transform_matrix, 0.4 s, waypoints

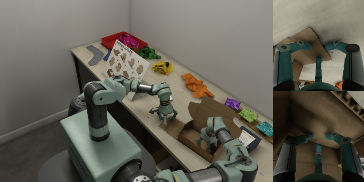R 630 -92 22, 27 21 -94, -19 97 16, 38, tips 0 -25 146, 23 19 147, -23 13 146. L 563 151 9, 10 -18 -98, -17 97 -20, 41, tips 0 28 133, 25 -14 132, -25 -14 132. Base. Camera -149 -433 984, 48 61 -63, 80 -60 3
right matrix: -0.944 -0.187 0.271 0.630 -0.131 0.969 0.211 -0.092 -0.302 0.164 -0.939 0.022; gripper: 0.038; thumb: 0.000 -0.025 0.146; index: 0.023 0.019 0.147; middle: -0.023 0.013 0.146
left matrix: -0.980 -0.169 0.104 0.563 -0.186 0.965 -0.184 0.151 -0.069 -0.199 -0.977 0.009; gripper: 0.041; thumb: 0.000 0.028 0.133; index: 0.025 -0.014 0.132; middle: -0.025 -0.014 0.132
base: 0.000 0.000 0.000

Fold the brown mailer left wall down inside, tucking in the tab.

right matrix: -0.947 -0.188 0.260 0.628 -0.132 0.967 0.218 -0.090 -0.293 0.172 -0.941 0.012; gripper: 0.044; thumb: 0.000 -0.029 0.148; index: 0.028 0.020 0.148; middle: -0.023 0.014 0.146
left matrix: -0.980 -0.169 0.103 0.567 -0.186 0.965 -0.184 0.136 -0.068 -0.199 -0.978 0.003; thumb: 0.000 0.029 0.133; index: 0.025 -0.015 0.132
